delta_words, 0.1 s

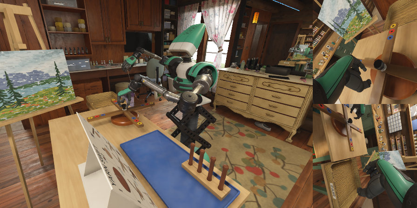R -266 258 1407, -47 87 18, -38 -1 -93, 53, tips 15 13 124, 21 80 126, 4 81 125, -12 81 122, -27 83 109. L -215 403 923, -8 99 -9, 99 7 -15, 16, tips 16 -25 124, 16 -69 125, 6 -44 73, -10 -40 65, -22 -39 59. Base. Camera 536, 0 39 92, 100 -1 0

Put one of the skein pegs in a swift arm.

R right 0 tipaway 0 open 1t500500499m500500500r500500500l500499500 L right 23 down 1 near 49 tipnear 3 cw 2 tipleft 2 open 7t499505501i499497501m499500501r500500501l500500501
